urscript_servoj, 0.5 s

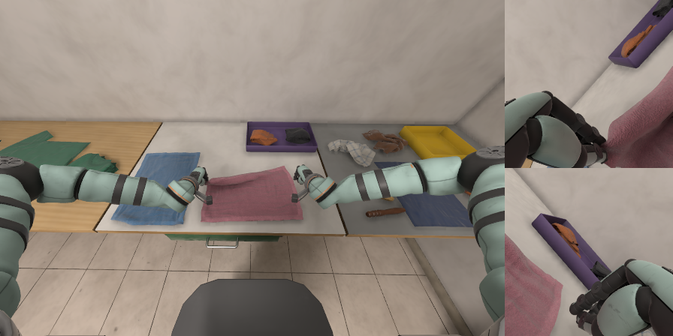R joints 76 57 -106 113 18 -68 134, 515 -180 906, 35 4 -94, 93 9 35, 0, tips 11 38 101, 21 41 105, 2 42 106. L joints 72 59 -101 115 20 -73 133, 506 185 907, 36 -2 -93, -93 5 -36, 0, tips 12 -32 105, 18 -43 106, 4 -41 105. Torso joints 310. Base. Head 0 45. Camera 106 0 1437, 66 0 -75, 0 -100 0
servoj([1.3318, 1.0022, -1.8529, 1.9640, 0.3191, -1.1926, 2.3385]) # right
rq_move(255) # right
set_thumb([0.011, 0.038, 0.101]) # right
set_index([0.021, 0.041, 0.105]) # right
set_middle([0.002, 0.042, 0.106]) # right
servoj([1.2506, 1.0243, -1.7648, 2.0021, 0.3415, -1.2771, 2.3149]) # left
rq_move(255) # left
set_thumb([0.012, -0.032, 0.105]) # left
set_index([0.018, -0.043, 0.106]) # left
set_middle([0.004, -0.041, 0.105]) # left
set_torso([0.310])
set_base([0.000, 0.000, 0.0000])
set_head([-0.0012, 0.7868])

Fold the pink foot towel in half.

servoj([1.5272, 0.8451, -2.0022, 1.6083, 0.5583, -0.6870, 1.9982]) # right
rq_move(142) # right
set_thumb([0.011, 0.015, 0.103]) # right
set_index([0.020, 0.065, 0.108]) # right
set_middle([0.002, 0.063, 0.106]) # right
servoj([1.2493, 1.0235, -1.7652, 2.0010, 0.3396, -1.2767, 2.3155]) # left
set_thumb([0.019, -0.074, 0.078]) # left
set_index([0.014, -0.013, 0.086]) # left
set_middle([0.004, -0.028, 0.097]) # left
set_base([0.000, 0.000, 0.0001])
set_head([-0.0024, 0.7875])
